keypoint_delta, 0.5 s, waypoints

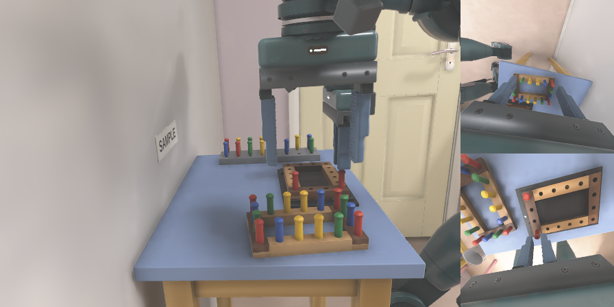R 177 186 539, 0 100 0, 7 0 100, 16. L 84 110 351, 0 100 -1, -100 0 7, 80. Base. Camera 1001, -2 29 96, 100 7 0

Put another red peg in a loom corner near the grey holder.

R393497653500499493501499509 L499500500501501500501500500
